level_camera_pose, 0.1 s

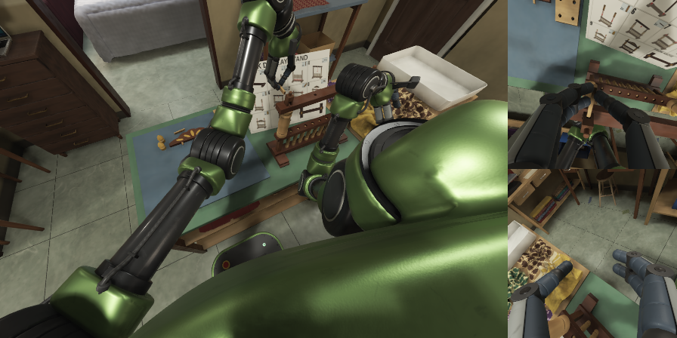R 450 393 417, 74 65 -16, -41 25 -88, 58, tips 0 -38 145, 12 37 147, -12 37 147. L 79 346 508, -2 100 -2, 85 2 52, 1, tips 0 11 145, 12 -6 146, -12 -9 146. Base. Head -26 61. Camera 673, 0 88 48, 100 0 0
R612598354574565484459525412058t500500500i500500500m500500500 L520587377498600498585502552001t500500500i500500500m500500500 B500500500 E500500

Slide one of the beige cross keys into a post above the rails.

R612598354574565485459525412059t500499500 L521590376496600498586505551000t500485493i500514493m500512495
